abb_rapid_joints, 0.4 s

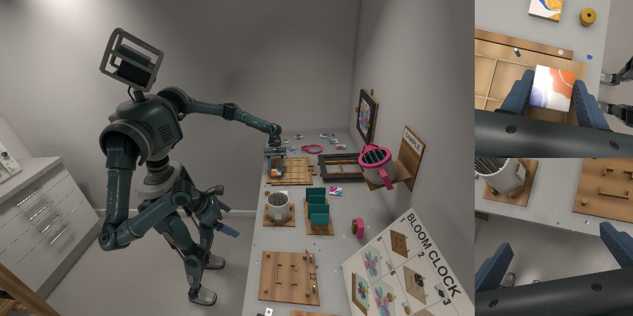R joints -2 45 14 123 -122 85 -8, 432 -342 162, 53 24 -82, 42 -91 0, 110. L joints 62 29 -76 62 -78 63 -69, 560 99 51, 0 -58 -82, -100 0 0, 49. Torso joints 487. Base. Camera 651 -876 751, -24 82 -52, 97 18 -16
T_ROB_R: MoveAbsJ [-2.2,44.6,13.7,122.8,-122.3,84.6,-7.7], vmax, fine, tool0;
T_ROB_R: g_MoveTo 110.0;
T_ROB_L: MoveAbsJ [62.4,28.5,-76.0,61.9,-78.3,62.5,-68.9], vmax, fine, tool0;
T_ROB_L: g_MoveTo 49.1;
Set_torso [486.7];
Set_base [0.0,0.0,0.0];

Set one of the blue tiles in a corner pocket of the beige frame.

T_ROB_L: MoveAbsJ [61.1,27.4,-76.0,59.5,-78.3,61.6,-71.0], vmax, fine, tool0;
T_ROB_L: g_MoveTo 46.0;
